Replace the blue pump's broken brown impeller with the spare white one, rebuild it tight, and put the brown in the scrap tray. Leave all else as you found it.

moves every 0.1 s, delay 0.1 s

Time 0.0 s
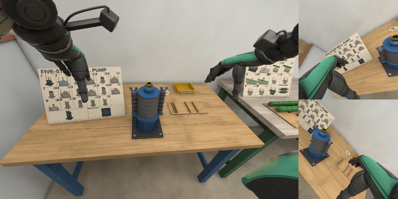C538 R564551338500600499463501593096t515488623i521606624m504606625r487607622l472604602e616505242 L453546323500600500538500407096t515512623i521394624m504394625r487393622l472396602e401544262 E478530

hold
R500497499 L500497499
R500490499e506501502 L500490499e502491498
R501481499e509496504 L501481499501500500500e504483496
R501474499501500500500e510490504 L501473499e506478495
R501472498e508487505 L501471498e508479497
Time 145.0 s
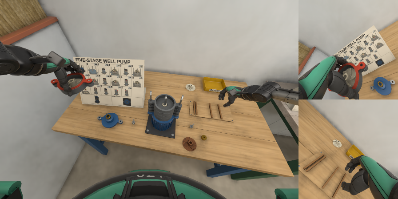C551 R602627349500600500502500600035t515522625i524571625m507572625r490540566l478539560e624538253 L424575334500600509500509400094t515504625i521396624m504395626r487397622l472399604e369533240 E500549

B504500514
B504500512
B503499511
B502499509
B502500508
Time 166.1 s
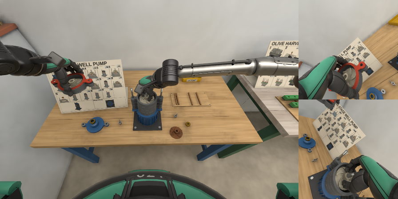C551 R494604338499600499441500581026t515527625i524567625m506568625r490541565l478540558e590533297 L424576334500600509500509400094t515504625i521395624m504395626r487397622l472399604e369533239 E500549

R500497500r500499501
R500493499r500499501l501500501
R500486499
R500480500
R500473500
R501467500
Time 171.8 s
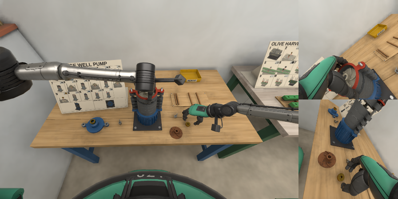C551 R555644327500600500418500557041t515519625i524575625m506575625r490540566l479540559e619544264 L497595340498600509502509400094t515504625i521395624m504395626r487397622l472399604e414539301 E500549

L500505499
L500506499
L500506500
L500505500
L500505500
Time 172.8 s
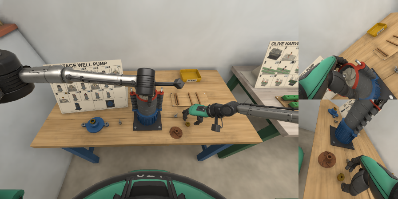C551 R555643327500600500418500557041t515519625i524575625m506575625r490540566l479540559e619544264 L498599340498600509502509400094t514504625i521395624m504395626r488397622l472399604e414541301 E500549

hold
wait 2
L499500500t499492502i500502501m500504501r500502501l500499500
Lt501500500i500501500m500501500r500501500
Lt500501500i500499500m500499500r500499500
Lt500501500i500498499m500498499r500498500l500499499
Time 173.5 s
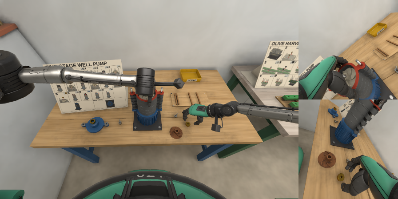C551 R555643327500600500418500557041t515519625i524575625m506575625r490540566l479540559e619544263 L497599340498600509502509400096t515506625i521395624m504394626r488397622l472399604e414541300 E500549

Lt499501499i500497498m500497498r500497499l500498499
Lt500501500i500497498m500497498r500497499
Lt500511495i500493496m500495497r500494497l500492495
Li500495497m500497498r500494497l500494496
Li500497499m500498499
Li500501501l500498498
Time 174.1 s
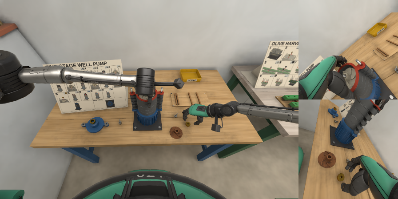C551 R555643327500600500418500557041t515519625i524575625m506575625r490540566l479540559e619544263 L497599340498600509502509400096t515516621i522388620m504388622r488389619l472392600e414541300 E500549

hold
Li500501501r500499500l500497498
Lt500501500l499497498
Ll499497498
hold
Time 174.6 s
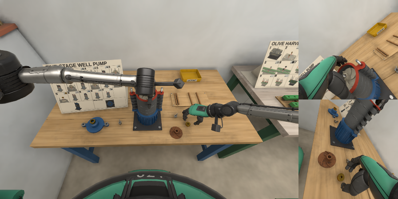C551 R555643327500600500418500557041t515519625i524575625m506575625r490540566l479540559e619544263 L497599339498600509502509400096t515518620i521388621m504388622r488387619l472390598e414541300 E500549

R500502499 L500497500
R499505498 L500492500
R498511498 L500483500
R498517498 L500474500
R499519498 L498467500
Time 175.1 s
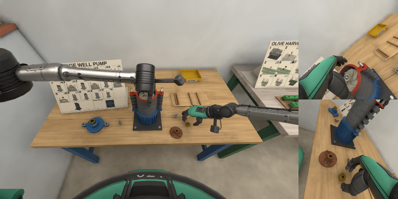C551 R555647326500600500418500557041t515519625i524575625m506575625r490540566l479540559e619545264 L497594339498600509502509400096t515518620i521388621m504388622r488387619l472390598e414540300 E500549

R500515499 L494464500e493482498
R500510499t500506500i500495500m500495500 L483468498499500500500e481483492
L467477496498500500500e467488483
Rt500506500i500495500m500495500 L450488495497500499500e455495472
R499499500t500505500i500495500m500495500 L439497493496501499500e447499461
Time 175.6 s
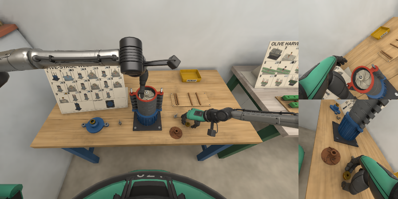C551 R554653326500600500418500557032t515524625i524570625m506570625r490540566l479540559e616548267 L488580338499600507502507400096t515518620i521388621m504388622r488387619l472390598e406534297 E500549

Rt500505500i500495500m500495500 L434502492496501499500e444501451
Rt500505500i500495500m500495500 L433502492496500500500e448500445
Rt500505500i500495500m500495500 L433500492497500500500e455499440
Rt500500499i500494500m501500500 L434497492497500500500e463498438
Rt500508498i499497499m500497499r500500499 L435494492
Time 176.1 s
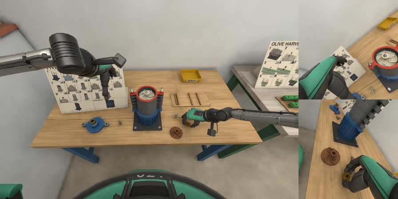C551 R554652326500600500418500557022t515528625i524564626m506565626r490540566l479540559e617548267 L451580334500600501501501400096t515518620i521388621m504388622r488387619l472390598e377533266 E500549

Rt501516495i499494498m500493497r500500497l500500498 L437490492
Rt501517495 L447491492
Ri499494498r500500497l501500497 L462493495
Ri498493498m500492497r500500497 L478496498
Rl501501498
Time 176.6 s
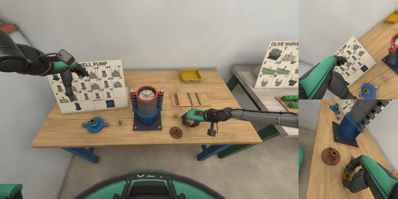C551 R555653326500600500418500557020t515530624i524564626m506565626r490540563l479540557e617548267 L429576331500600501501501400096t515518620i521388621m504388622r488387619l472390598e370532245 E500549

Rt501514496i499492498r500500497l500500498 L498499500
hold
Rr500501497l500500498
hold
Rr500501498l500501498
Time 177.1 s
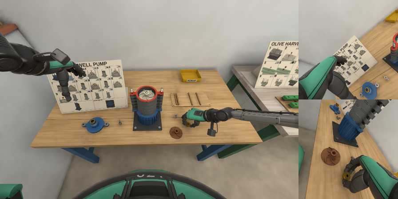C551 R555653326500600500418500557020t515530624i524564626m506565625r490541559l479540553e617548267 L427576331500600500501500400096t515518620i521388621m504388622r488387619l472390598e370532242 E500549

R500497500
R500493500r500501498l500501498
R500485500
R500476500
R498465500500497500500m499491497r499502499
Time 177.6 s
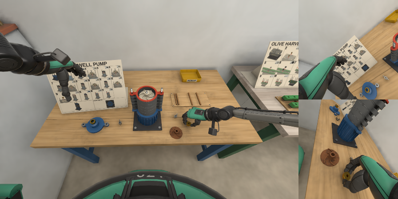C551 R555647326500600500418500557020t515530624i524564626m506565625r490542556l478541551e618546264 L427576331500600500501500400096t515518620i521388621m504388622r488387619l472390598e370532242 E500549

R496457501500492500500
R493453502500483500500t502516495i498492497
R488451503499473500500t502518495i498491497m500491496
R484449503499465500500t502520494i498490497m500490496e495489514
R482447504499460500500t502521493m500489495
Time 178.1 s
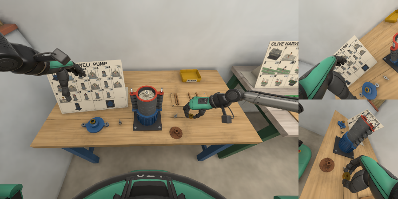C551 R551626327500600501405500532019t516530624i524563625m505564625r490543556l478541551e620541261 L427576331500600500501500400096t515518620i521388621m504388622r488387619l472390598e370532243 E500549

R482447505500458500500
R481448504499458500500
R481448504499458500500
R481448504499458500500e474485538
R480450505499458500500e469483539
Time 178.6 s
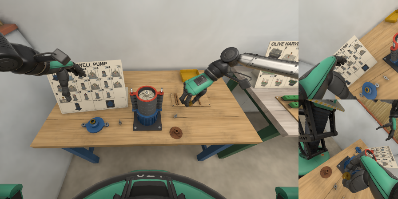C551 R543600329500600501408500461019t516530624i524563625m505564625r490543556l478541551e614536274 L427576331500600500501500400096t515518620i521388621m504388622r488387619l472390598e370532243 E500549

R477454505499458500500e464484539 L500500500
R470463507499458500500e456487540
R461477508500458499500e446491542
R453488510500458499500e437495540
R448496511500458499500e428497536
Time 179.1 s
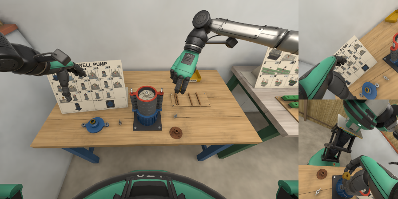C551 R526582333500600501464500407019t516530624i524563625m505564625r490543556l478541551e588529298 L427576331500600500501500400096t515518620i521388621m504388622r488387619l472390598e370532243 E500549

R446498512500459500500e424498528
R446500511500459500500e420493519
R449502510500461500500e420492510
R454503509501465499500e426493501
R466508507501474499500t500520493i498489496e442496496
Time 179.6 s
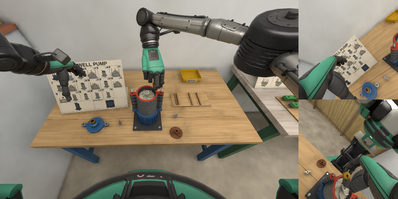C551 R502582338499600499526499403019t516530624i524563625m505564625r490543556l478541551e556527306 L427576331500600500501500400096t515518620i521388621m504388622r488387619l472390598e370532243 E500549

R479513504501484500500e464502496
R491515503501492500500e484508497
R498512501e495509500
R500507501
R500503500
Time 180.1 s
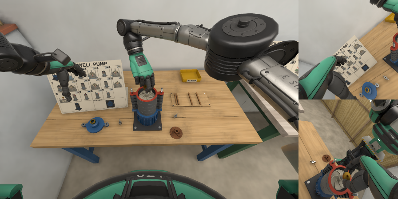C551 R494588339500600500546499411018t515530624i524563625m505564625r490543556l478541551e539529305 L427576331500600500501500400096t515518620i521388621m504388622r488387619l472390598e370532243 E500549

hold
hold
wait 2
Lt500498501i500502501r500509502l500502501
Lt500496502i501504502m501502501r500539499l502522509
Lt500495503i502505503m502505503r501567475l505555502
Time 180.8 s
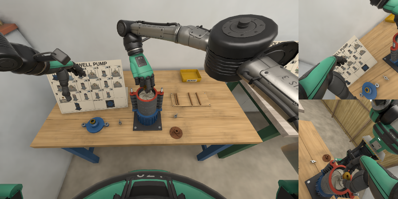C551 R494588339500600500545500411018t515530624i524563625m505564625r490543556l478541551e539529305 L427576331500600500501500400096t515518620i521389622m504388622r488393620l472392599e370532242 E500549

Lt500495502i502504502r502559450l507566474
Lm501504502r501531454l505545454
Ll502516463
Lr501501495l500500484
Lr501500498l501500496
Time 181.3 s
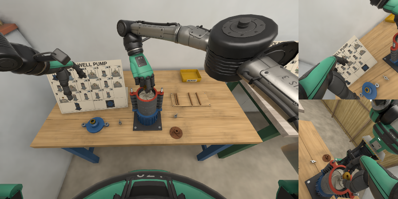C551 R494588339500600500545500411018t515530624i524563625m505564625r490543556l478541551e539529305 L427576331500600500501500400096t515512623i524394624m506394625r490460571l478461565e370532243 E500549

Lr500500498
Lr500499496l500500498
Ll500500498
Lr500500498
hold
Rt502521494
hold
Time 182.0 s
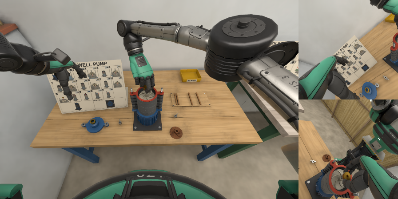C551 R494588339500600500545500411018t515530624i524563625m505564625r490543556l478541551e539529305 L427576331500600500501500400096t515512623i524394624m506394626r490460566l479461560e370532243 E500549

hold
hold
hold
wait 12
Rt503521492m501490496
hold
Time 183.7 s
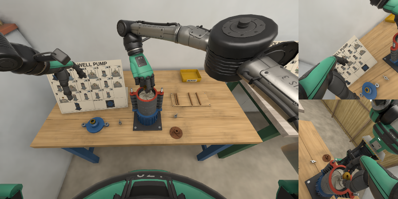C551 R494588339500600500545500411019t515530625i524562625m506564625r490543556l478541551e539529305 L427576331500600500501500400096t515512623i524394624m506394626r490460566l479461560e370532243 E500549

hold
hold
hold
Rt501516495i498492497m499493497
Rt501515496i498493498
hold
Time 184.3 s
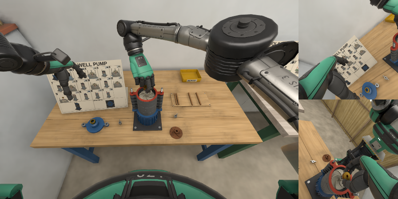C551 R494588339500600500545500411019t516530624i524563625m506564625r490543556l478541551e539529305 L427576331500600500501500400096t515512623i524394624m506394626r490460566l479461560e370532243 E500549

hold
hold
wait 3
R501500499
R502502499
R502504500
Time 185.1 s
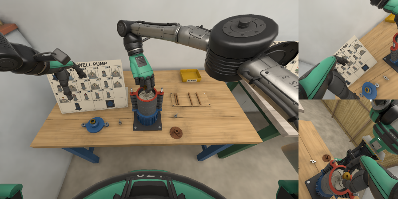C551 R495589339500600500545500411019t516530624i524563625m506564625r490543556l478541551e540529305 L427576331500600500501500400096t515512623i524394624m506394626r490460566l479461560e370532243 E500549

R501505500
R500505500e501507500
R500505500
R500505500
R500505500
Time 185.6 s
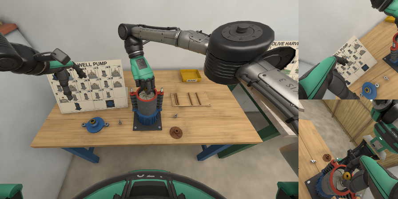C551 R495591339500600500545500411019t516530624i524563625m506564625r490543556l478541551e540531305 L427576331500600500501500400096t515512623i524394624m506394626r490460566l479461560e370532243 E500549

R500499500t500517495i498491497m501492498
Rt500518495
Rm500491497
hold
hold
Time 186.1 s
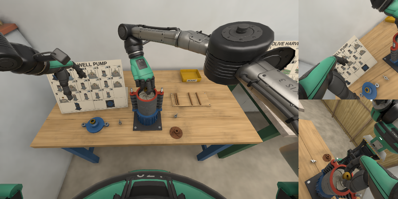C551 R495591339500600500545500411019t515530624i523563625m506565626r490543556l478541551e540531305 L427576331500600500501500400096t515512623i524394624m506394626r490460566l479461560e370532243 E500549

hold
Rt501514496i499492498m501492497
R500500500
R500501500
R500502500t502514496
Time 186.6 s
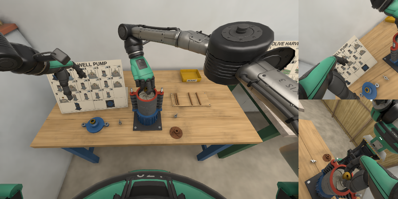C551 R495591339500600500545500411020t515530624i524563625m507565626r490543556l478541551e540531305 L427576331500600500501500400096t515512623i524394624m506394626r490460566l479461560e370532243 E500549

R500503500
hold
R501502500
R501502500
hold
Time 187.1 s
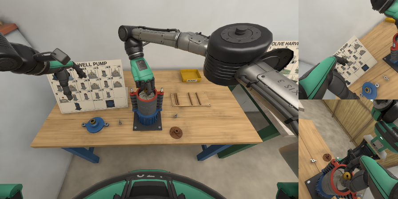C551 R495592339500600500545500411020t515530625i524563625m507565626r490543556l478541551e540532305 L427576331500600500501500400096t515512623i524394624m506394626r490460566l479461560e370532243 E500549

R500501501m499492497
R500502501t502517495i498491497m499491496
Rt502519494i498490497m499489496
R500503501t502521493i498489496m500489496
R500502501
hold
R500500500t503520493
hold
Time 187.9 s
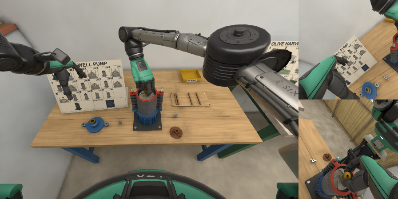C551 R495593339500600500545500411019t515530624i524563625m506565625r490543556l478541551e540533306 L427576331500600500501500400096t515512623i524394624m506394626r490460566l479461560e370532243 E500549

R500501501
Rt502517495i498491497m500491497
R500502500t502519494i498489497m500489496
R500503500t502520493i498489496
R500502500
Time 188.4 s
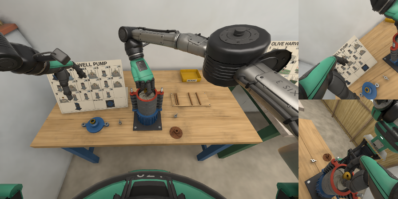C551 R495593339500600500545500411019t515530624i523563625m506565625r490543556l478541551e540533306 L427576331500600500501500400096t515512623i524394624m506394626r490460566l479461560e370532243 E500549

R500501501
hold
R500501501
hold
R500502500
hold
R501501501
R501500501
hold
R501501500
R501502500
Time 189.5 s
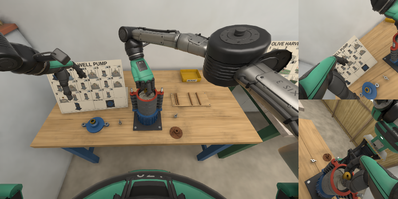C551 R495593339500600500545500411019t515530624i523563625m506565625r490543556l478541551e540533306 L427576331500600500501500400096t515512623i524394624m506394626r490460566l479461560e370532243 E500549

hold
hold
R502501500
R502501499
R501500499
R501499499
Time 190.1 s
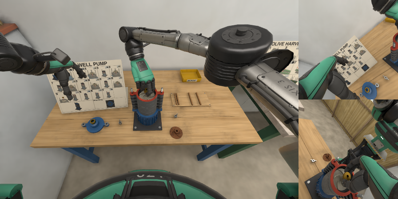C551 R495593339500600500545500411019t515530624i523562625m506564625r490543556l478541551e541533305 L427576331500600500501500400096t515512623i524394624m506394626r490460566l479461560e370532242 E500549

hold
R501500500
R501501500
R500502500
hold
R501502499t504521493i499491497
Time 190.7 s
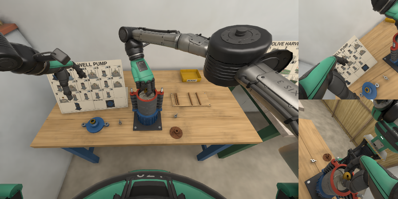C551 R495593339500600500545500411019t515530624i523562625m506564625r490543556l478541551e540533306 L427576331500600500501500400096t515512623i524394624m506394626r490460566l479461560e370532243 E500549

R500501499
R499500500
hold
R500501500
hold
R500502500
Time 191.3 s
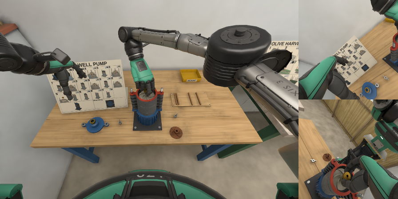C551 R495593339500600500545500411019t516530624i524563625m506564625r490543556l478541551e540533306 L427576331500600500501500400096t515512623i524394624m506394626r490460566l479461560e370532243 E500549

hold
R499501501
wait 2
R500501500
hold
R500502500
hold
R499500502
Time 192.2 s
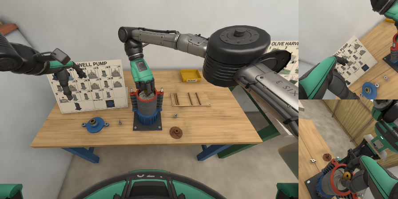C551 R494593339500600500545500411019t516530624i524563625m506564625r490543556l478541551e540533306 L427576331500600500501500400096t515512623i524394624m506394626r490460566l479461560e370532243 E500549

R500500501
Rt501520493i498489497m500489495
R501501500
R500502500
hold
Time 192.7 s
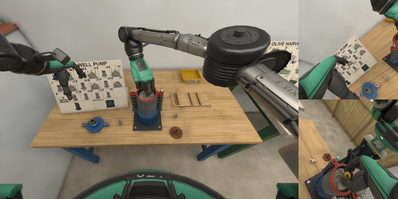C551 R495593339500600500545500411018t516530624i524563625m506564625r490543556l478541551e540533305 L427576331500600500501500400096t515512623i524394624m506394626r490460566l479461560e370532243 E500549

R500502501
R501501503
R501500503
R501500503
R502499502
R502500501
